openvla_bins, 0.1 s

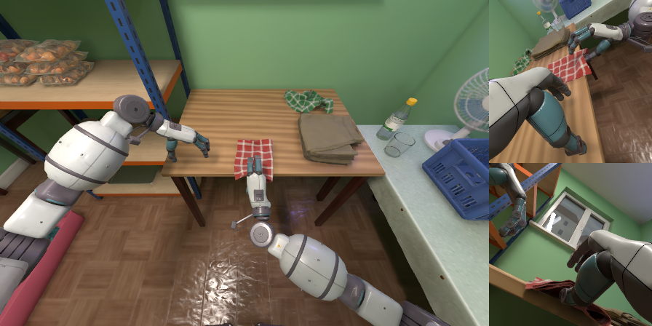R 32 19 705, -4 -56 83, 0 -83 -56, 49, tips 21 22 153, 29 92 154, 6 92 155. L -218 -29 697, 0 62 78, -97 20 -16, 104, tips 21 4 153, 30 -120 155, 6 -120 155. Base. Head 0 52. Camera 1384, 0 -62 -78

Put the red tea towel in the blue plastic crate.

128 129 129 128 128 128 88 128 129 128 128 127 128 128 127 128 128 128 128 128 128 128 222 128 128 128 128 128 128 128 128 128 128 128 128 128 128
